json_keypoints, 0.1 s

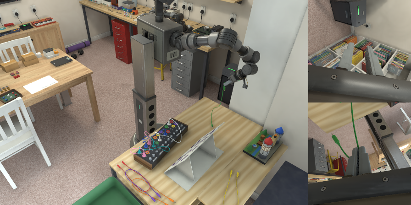R 193 -587 1179, -19 60 -78, -98 -7 18, 2. L 639 226 1156, 76 -5 -64, 63 -19 76, 25. Base. Camera -1014 -1430 2115, 45 64 -62, 81 -58 -2
{"right": {"points": [215.7, -658.7, 1272.2, 203.8, -585.8, 1176.9, 182.5, -587.4, 1180.8]}, "left": {"points": [547.5, 231.7, 1233.6, 653.0, 221.4, 1173.2, 625.1, 229.8, 1139.4]}, "base": [0.0, 0.0, 0.000]}

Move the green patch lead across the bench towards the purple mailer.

{"right": {"points": [244.7, -627.3, 1234.0, 226.9, -562.9, 1133.8, 207.5, -566.9, 1136.7]}, "left": {"points": [547.5, 231.8, 1233.4, 653.1, 221.5, 1173.1, 625.2, 229.8, 1139.3]}, "base": [0.1, 0.0, 0.000]}
